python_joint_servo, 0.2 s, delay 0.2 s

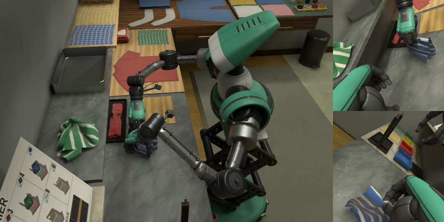R joints 81 28 -70 95 93 -70 -28, 482 42 193, 0 0 -100, 0 100 0, 0, tips 14 43 123, 21 57 125, 4 57 124, -12 53 122, -27 55 109. L joints 61 64 -23 107 90 -96 -12, 476 295 309, -8 9 -99, -69 71 12, 45, tips 15 -17 124, 21 -77 125, 4 -77 125, -13 -77 122, -28 -79 110. Torso joints 248. Base. Camera 440 1083 1210, -6 -75 -66, -100 8 0
right.servo_j([1.420, 0.490, -1.218, 1.655, 1.627, -1.223, -0.493])
right.gripper.move(0.000)
right.move_thumb(0.014, 0.043, 0.123)
right.move_index(0.021, 0.057, 0.125)
right.move_middle(0.004, 0.057, 0.124)
right.move_ring(-0.012, 0.053, 0.122)
right.move_little(-0.027, 0.055, 0.109)
left.servo_j([1.061, 1.119, -0.394, 1.871, 1.577, -1.679, -0.205])
left.gripper.move(0.045)
left.move_thumb(0.015, -0.017, 0.124)
left.move_index(0.021, -0.077, 0.125)
left.move_middle(0.004, -0.077, 0.125)
left.move_ring(-0.013, -0.077, 0.122)
left.move_little(-0.028, -0.079, 0.110)
torso.move(0.248)
base.move(0.000, 0.000, 0.000)

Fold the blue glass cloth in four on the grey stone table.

right.servo_j([1.421, 0.595, -1.162, 1.716, 1.684, -1.281, -0.525])
right.move_thumb(0.017, 0.053, 0.119)
right.move_index(0.020, 0.049, 0.122)
right.move_middle(0.004, 0.054, 0.123)
left.move_thumb(0.015, -0.016, 0.124)
left.move_middle(0.004, -0.076, 0.125)
left.move_little(-0.028, -0.080, 0.110)
